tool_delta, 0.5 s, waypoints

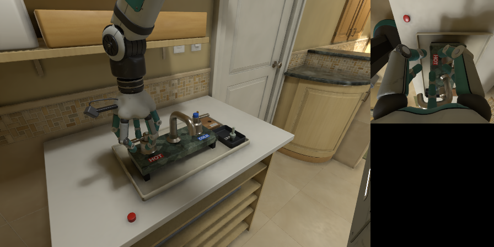R -127 301 417, 0 100 0, 31 0 95, 49, tips 0 -32 146, 31 -10 147, 19 26 146, -19 26 147, -31 -10 147. Base. Camera 469, 0 51 86, 100 0 0

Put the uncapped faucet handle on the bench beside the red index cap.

R525578506500500500501t500500500i501499500m500500500r500500500l500499500
